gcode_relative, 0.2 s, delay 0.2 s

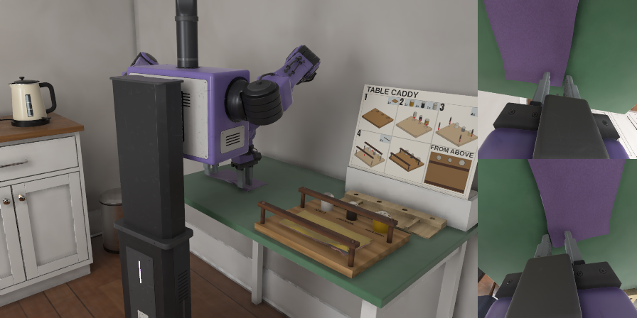R 361 12 24, 4 0 -100, 98 -21 4, 30. L 396 208 24, 3 0 -100, -98 20 -3, 30. Base. Camera -828 -827 567, 77 56 -29, 59 -81 1

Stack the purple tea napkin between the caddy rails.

T1 G91 G1 X0.5 Y0.4 Z-0.7
